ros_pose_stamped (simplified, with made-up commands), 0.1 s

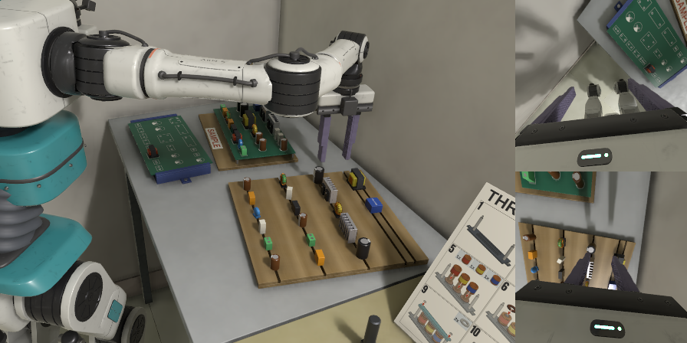R 355 -626 95, 0 1 -100, 45 -89 -1, 52. L 345 22 176, 0 0 -100, 0 -100 0, 128. Base. Camera -607 -643 643, 82 17 -54, 23 -97 3
right_pose: {position: {x: 0.3549, y: -0.6258, z: 0.0948}, orientation: {x: -0.973, y: -0.232, z: 0.000, w: 0.005}}
right_gripper: {position: 0.0517}
left_pose: {position: {x: 0.3455, y: 0.0219, z: 0.1764}, orientation: {x: -1.000, y: 0.002, z: -0.001, w: 0.002}}
left_gripper: {position: 0.1280}
base: {forward: 0.0000, left: 0.0000, turn_left: 0.000}

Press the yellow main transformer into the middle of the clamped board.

right_pose: {position: {x: 0.3580, y: -0.6717, z: 0.0917}, orientation: {x: -0.975, y: -0.224, z: 0.001, w: 0.001}}
left_pose: {position: {x: 0.3454, y: 0.0219, z: 0.1763}, orientation: {x: -1.000, y: 0.002, z: -0.001, w: 0.002}}
